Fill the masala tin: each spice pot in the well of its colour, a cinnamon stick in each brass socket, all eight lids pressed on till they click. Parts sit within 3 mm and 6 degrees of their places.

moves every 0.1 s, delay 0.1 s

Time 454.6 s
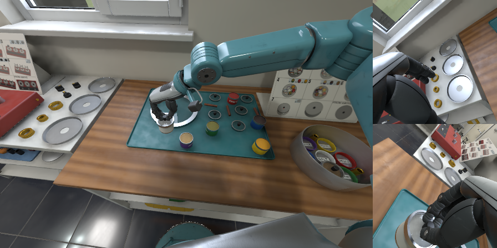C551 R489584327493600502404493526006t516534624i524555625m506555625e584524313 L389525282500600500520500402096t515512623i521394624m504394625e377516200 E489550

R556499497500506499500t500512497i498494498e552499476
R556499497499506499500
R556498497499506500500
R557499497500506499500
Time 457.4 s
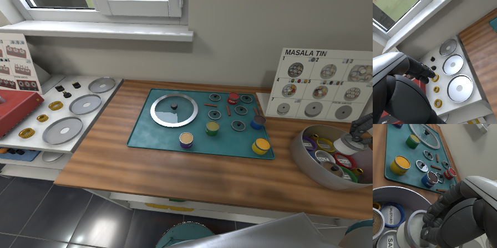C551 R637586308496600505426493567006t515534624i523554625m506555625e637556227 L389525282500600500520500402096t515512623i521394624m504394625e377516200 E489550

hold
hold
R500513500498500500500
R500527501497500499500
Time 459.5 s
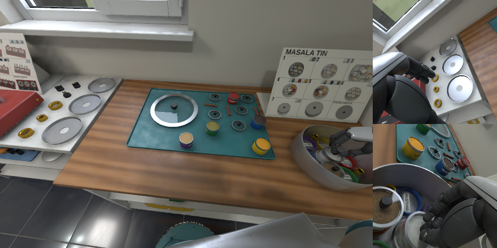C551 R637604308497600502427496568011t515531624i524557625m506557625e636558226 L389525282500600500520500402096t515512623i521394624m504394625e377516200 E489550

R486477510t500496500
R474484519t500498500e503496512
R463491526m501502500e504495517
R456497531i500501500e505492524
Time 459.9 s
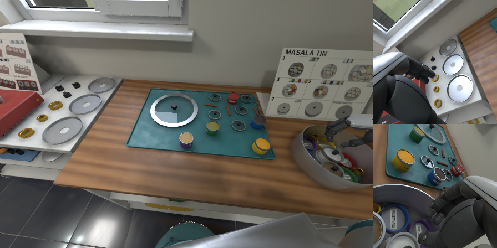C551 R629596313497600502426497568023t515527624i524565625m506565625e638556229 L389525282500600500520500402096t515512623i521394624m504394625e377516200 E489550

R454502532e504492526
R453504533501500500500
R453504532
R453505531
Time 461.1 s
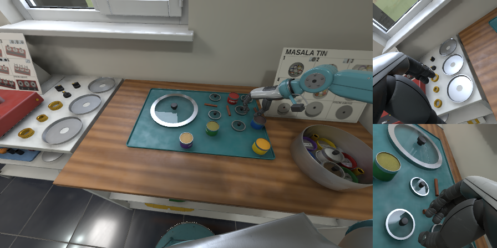C551 R570600350497600502426497567023t515527624i524566625m507565625e632536276 L389525282500600500520500402096t515512623i521394624m504394625e377516200 E489550

R450506526
R451507526e464493541
R454507524e463493536
R464508519
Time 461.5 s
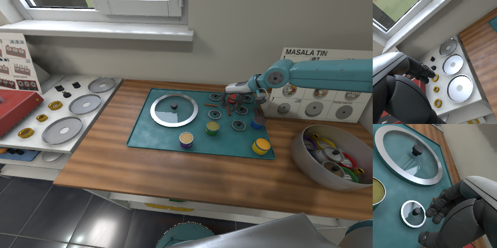C551 R549603360497600502426497567023t515527624i524566625m507565625e618531294 L389525282500600500520500402096t515512623i521394624m504394625e377516200 E489550

R476509513
R488507507
hold
hold
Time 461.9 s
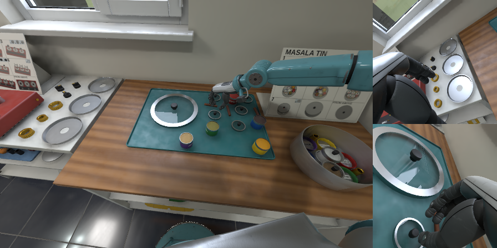C551 R540606365497600502426496567023t515527624i524566625m507565625e608532303 L389525282500600500520500402096t515512623i521394624m504394625e377516200 E489550

R501499499501499500500
hold
hold
R500509500
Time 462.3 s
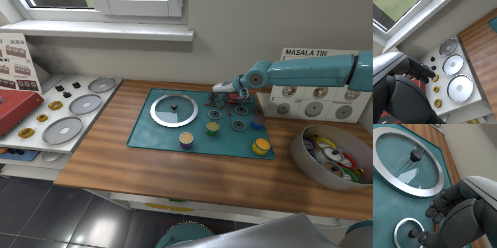C551 R540606365497600503425496566023t515527624i524566625m507565625e609532303 L389525282500600500520500402096t515512623i521394624m504394625e377516200 E489550

R501517500
R501521500
R500519500
R500516500
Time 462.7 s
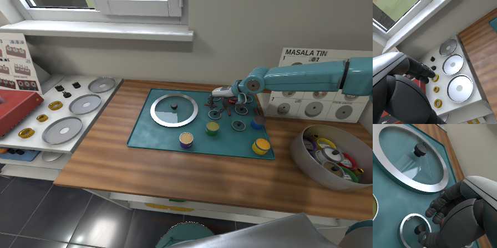C551 R540612365497600503425496566023t515527624i524566625m507565625e608534304 L389525282500600500520500402096t515512623i521394624m504394625e377516200 E489550

R500512500t500503500i500498500m500497500
R500507500t500505500i500496500m500495500
R500503500i500496500
R500502500t500504500i500495500m500495500
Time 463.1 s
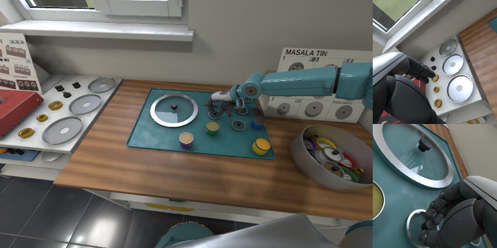C551 R540616365497600503425496566017t515530624i524563625m507562625e607537304 L389525282500600500520500402096t515512623i521394624m504394625e377516200 E489550

Rt500504500i500495500m500495500
Rt500504500i500495500m500495500
Rt500504500i500495500m500495500
Rt500499500i500495500m500500499
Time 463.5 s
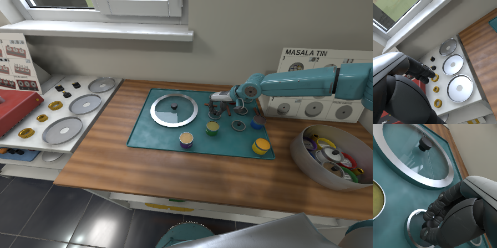C551 R540617365497600503425496566009t515534625i524558626m507558626e607537304 L389525282500600500520500402096t515512623i521394624m504394625e377516200 E489550

Rt500505498i500498499m499497498
Rt501510496i499497498m499496497
Rt501511496
R500498500t501509498
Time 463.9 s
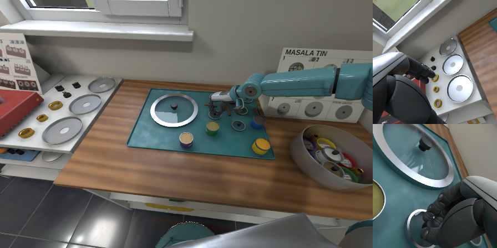C551 R540617365497600503425496566007t515535624i524557625m506557625e607537304 L389525282500600500520500402096t515512623i521394624m504394625e377516200 E489550

R500487500i499496499m500496499e502491498
R499475499500499501500e505487496
R494468494500498501500e506486495
R487469486500496500500e505485495
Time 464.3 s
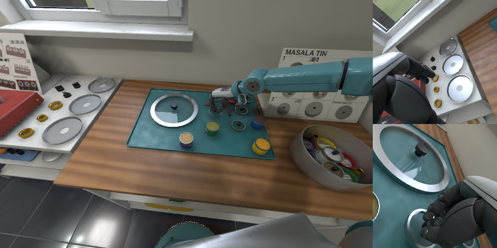C551 R540610365496600503425495566007t516535624i524557625m506557625e608534304 L389525282500600500520500402096t515512623i521394624m504394625e377516200 E489550

R479473477500495500500e501483497
R472479469500494500500
R466485463500492500500
R463490459500491500500t500509497i499495498m500495498
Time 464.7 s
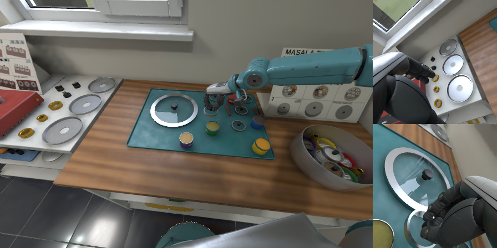C551 R530600354496600503420495560007t516535624i524557625m506557625e609528302 L389525282500600500520500402096t515512623i521394624m504394625e377516200 E489550

R462492458499491500500t500511497i499494498
R463492458499491500500t500512496m500494497e485491508
R464491459500490500500
R467492461500490500500
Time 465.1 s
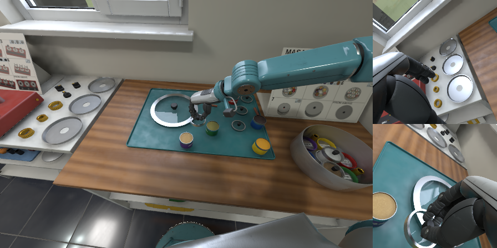C551 R515596337496600502413496549006t515536624i524557625m507556625e604524304 L389525282500600500520500402096t515512623i521394624m504394625e377516200 E489550

R474497469500492500500
R483504479499494500500
R491505489
hold
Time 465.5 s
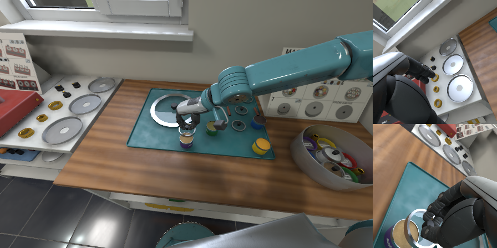C551 R506596325496600502408496539006t515536624i524557625m507557625e598523308 L389525282500600500520500402096t515512623i521394624m504394625e377516200 E489550

R500500500500499501500
R500500500
hold
R500505500
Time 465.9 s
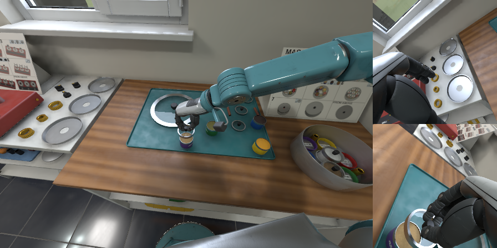C551 R505596325495600502408495538006t515536624i524557625m507557625e598524308 L389525282500600500520500402096t515512623i521394624m504394625e377516200 E489550

R501515500t501511496i498493497
R501521500
R500521500501500501500e498513503
R500518500
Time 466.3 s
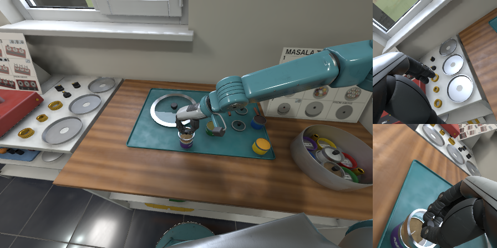C551 R505602325495600502408495538006t515535624i524556625m507556625e597528309 L389525282500600500520500402096t515512623i521394624m504394625e377516200 E489550

R500515499500500500500t501508498i499496499m500497499
R500513499
R500512500
R501511500t501509497
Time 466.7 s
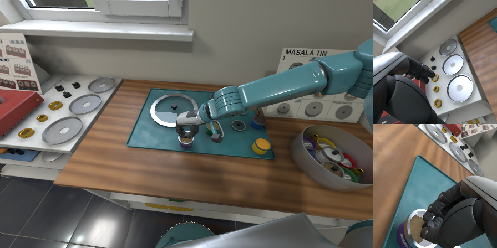C550 R505608325495600502408494538007t515535624i524556625m507556625e596532310 L389525282500600500520500402096t515512623i521394624m504394625e377516200 E489550

Rt501511497
R501504501t501512496i499496498m499495498
R501494500t501513496i499495498
R500480500
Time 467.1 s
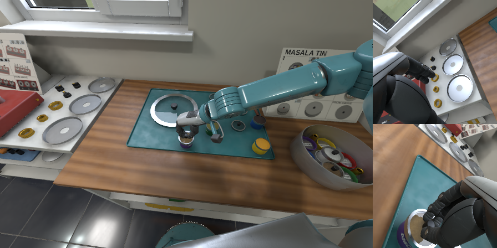C550 R505608325495600502408495538006t515535624i524557625m506556625e597532310 L389525282500600500520500402096t515512623i521394624m504394625e377516200 E489550

R500466500t501510497i499495498
R500462500t501508498i499496499m500496498e504471493
R500467500
R500478500t501510497i499495498m500495498
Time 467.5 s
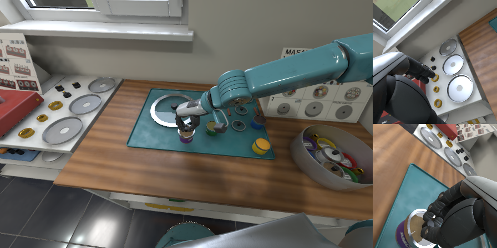C551 R505595325495600502408494538007t515535624i524557625m506556625e598524308 L389525282500600500520500402096t515512623i521394624m504394625e377516200 E489550

R500490500t501511497i499494498
Rt501512496m500494497
hold
Ri498494498
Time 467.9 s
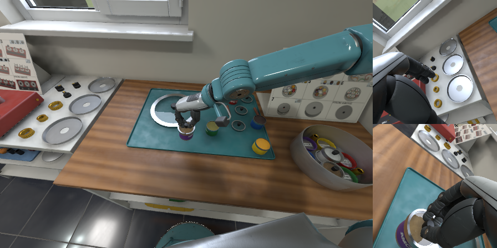C551 R505591325495600502408495538006t516536624i524557625m506556625e598521307 L389525282500600500520500402096t515512623i521394624m504394625e377516200 E489550

hold
R502498500
R509492501500501500500
R520486502500503500500
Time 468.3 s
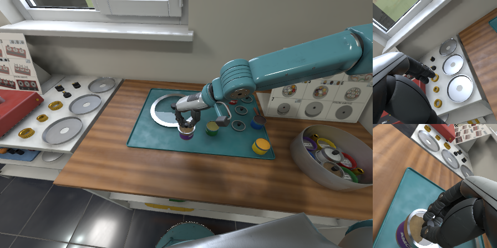C551 R506591325495600502408495538006t516536624i524557625m506556625e599520307 L389525282500600500520500402096t515512623i521394624m504394625e377516200 E489550

R535487503500504500500
R548492505500504500500
R555498506500504500500e544508465
R556501505500505500500e542513462
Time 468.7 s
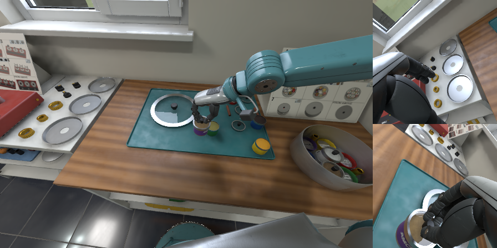C551 R522586327495600503410494543006t516536624i524557625m506556625e611521298 L389525282500600500520500402096t515512623i521394624m504394625e377516200 E489550

R556502504500505499500e540526461
R556502503499505499500e537529458
R557501502499505499500e531526456
R557499501500505499500e526523454
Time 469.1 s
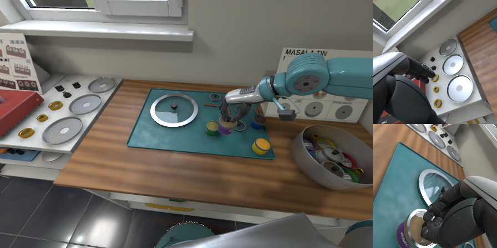C551 R545587328495600503413494550006t516536624i524557625m506556625e628530282 L389525282500600500520500402096t515512623i521394624m504394625e377516200 E489550

R557498500500505499500
R557497499500505499500
R557497499500506499500
R556496498500506499500e507523462
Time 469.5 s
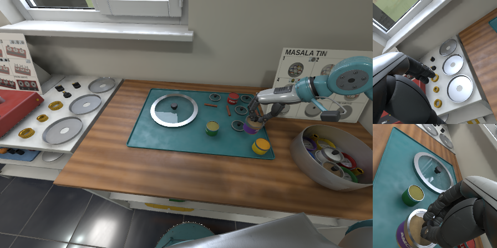C551 R569586328496600504417494556006t516536624i524557625m506556625e637540263 L389525282500600500520500402096t515512623i521394624m504394625e377516200 E489550

R556496497499505499500t500511496e504522468
R556496497499505500500e502519471
R557495497500506499500e500515476
R557495497500506499500e499513481
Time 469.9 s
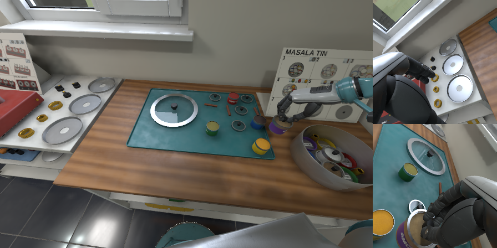C551 R592585327496600504422494562006t515535624i524557625m506556625e640548248 L389525282500600500520500402096t515512623i521394624m504394625e377516200 E489550

R557496497500506499500
R556497497499506499500
R554499496499506499500
R550501497500505499500e499504495
